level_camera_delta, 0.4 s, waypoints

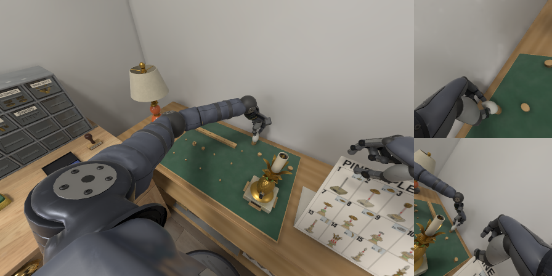R 357 283 205, -4 87 49, -7 -49 87, 17, tips 15 25 125, 15 69 125, 6 43 74, -10 40 66, -21 39 59. L 261 518 552, 0 100 0, -86 0 -52, 5, tips 15 -32 124, 15 -61 126, 7 -43 68, -10 -40 60, -21 -39 54. Base. Camera 612, 0 71 70, 100 0 0

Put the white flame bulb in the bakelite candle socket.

R500500500t500500500i500500500m500500499r500500500l500500500 L499463497500500500495t501492498i501508498m500500497r500499498l500499498
